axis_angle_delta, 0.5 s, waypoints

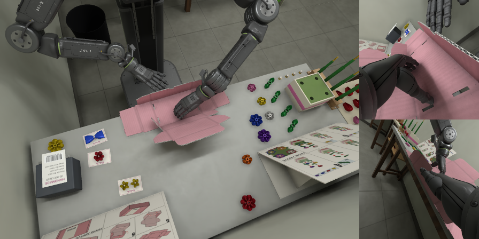R 313 -74 792, 18 19 -97, 68 68 26, 24, tips 47 87 63, 22 120 81, 4 126 89, -13 118 86, -32 102 73. L 476 29 793, 1 -3 -100, -9 100 -3, 81, tips 12 9 103, 18 -89 103, 2 -87 105, -11 -86 102, -24 -86 87. Base. Camera 794 -175 1584, -32 19 -93, 34 94 7

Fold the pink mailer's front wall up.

right position: 2.0 -0.2 0.4; rotation: -0.72 0.70 -0.02 3.3; thumb: 0.0 0.0 0.0; index: 0.1 0.0 0.0; middle: 0.0 0.2 -0.3; ring: -0.4 0.7 -0.8; little: -0.2 0.2 -0.4
left position: -0.1 0.2 -1.0; rotation: 0.72 0.66 -0.21 0.9; gripper: 6.7; thumb: 0.1 -0.9 0.2; index: -0.1 0.3 0.2; middle: 0.2 0.3 0.2; ring: 0.0 0.0 0.0; little: 0.0 0.0 0.0
base: 0.0 0.0 0.0
